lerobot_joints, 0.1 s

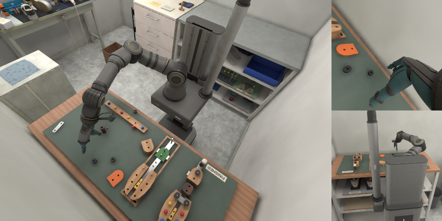R joints 65 65 87 89 -77 52 21, 594 -79 120, 0 0 -100, 99 12 0, 60, tips 12 -11 103, 13 87 105, 5 36 63. Torso joints 524. Base. Camera 645 304 773, -49 -30 -82, -59 80 7
{"j1.pos": 64.6, "j2.pos": 64.7, "j3.pos": 87.0, "j4.pos": 89.0, "j5.pos": -76.8, "j6.pos": 52.4, "j7.pos": 20.7, "grip.pos": 74, "thumb_x.pos": 12.3, "thumb_y.pos": -10.7, "thumb_z.pos": 103.1, "index_x.pos": 12.8, "index_y.pos": 86.9, "index_z.pos": 104.5, "middle_x.pos": 5.0, "middle_y.pos": 36.4, "middle_z.pos": 62.9, "t1.pos": 523.7, "forward.pos": 0.0, "left.pos": 0.0, "turn_left.pos": 0.0}

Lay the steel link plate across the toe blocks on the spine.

{"j1.pos": 64.6, "j2.pos": 64.6, "j3.pos": 87.0, "j4.pos": 89.1, "j5.pos": -76.8, "j6.pos": 52.3, "j7.pos": 20.8, "grip.pos": 74, "thumb_x.pos": 12.4, "thumb_y.pos": -11.0, "thumb_z.pos": 103.3, "index_x.pos": 12.7, "index_y.pos": 88.8, "index_z.pos": 103.8, "middle_x.pos": 5.0, "middle_y.pos": 36.3, "middle_z.pos": 62.7, "t1.pos": 523.7, "forward.pos": 8.6, "left.pos": -46.1, "turn_left.pos": 0.0}
